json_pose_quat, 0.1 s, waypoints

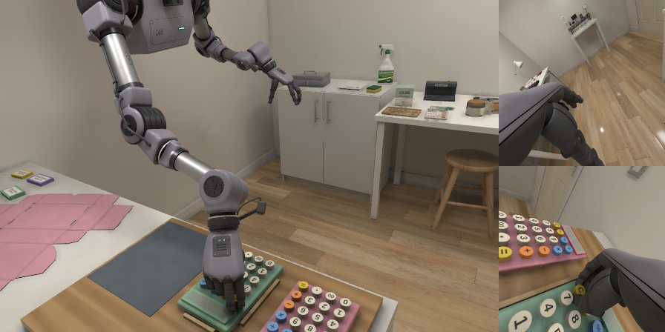R 528 -549 52, 1 -1 -100, 43 -90 2, 11, tips 14 33 124, 22 61 125, 5 58 123, -12 43 55, -28 41 51. L 327 364 202, 0 0 -100, -100 0 0, 96, tips 15 12 123, 26 -105 124, 5 -106 125, -16 -106 122, -40 -102 103. Base. Camera 800 -1012 588, -39 82 -42, 91 40 -8
{"right": {"position": [0.528, -0.549, 0.052], "rotation": [0.007, 0.976, 0.218, 0.003], "gripper": 0.011, "thumb": [0.014, 0.033, 0.124], "index": [0.022, 0.061, 0.125], "middle": [0.005, 0.058, 0.123], "ring": [-0.012, 0.043, 0.055], "little": [-0.028, 0.041, 0.051]}, "left": {"position": [0.327, 0.364, 0.202], "rotation": [0.000, -0.707, 0.707, -0.001], "gripper": 0.096, "thumb": [0.015, 0.012, 0.123], "index": [0.026, -0.105, 0.124], "middle": [0.005, -0.106, 0.125], "ring": [-0.016, -0.106, 0.122], "little": [-0.040, -0.102, 0.103]}, "base": [0.000, 0.000, 0.000]}

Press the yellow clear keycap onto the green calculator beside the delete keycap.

{"right": {"position": [0.524, -0.546, 0.044], "rotation": [0.002, 0.975, 0.221, -0.002], "gripper": 0.000, "thumb": [0.016, 0.048, 0.118], "index": [0.021, 0.053, 0.122], "middle": [0.005, 0.052, 0.121], "ring": [-0.012, 0.042, 0.056]}, "left": {"position": [0.325, 0.366, 0.203], "rotation": [0.000, -0.707, 0.707, 0.000]}}
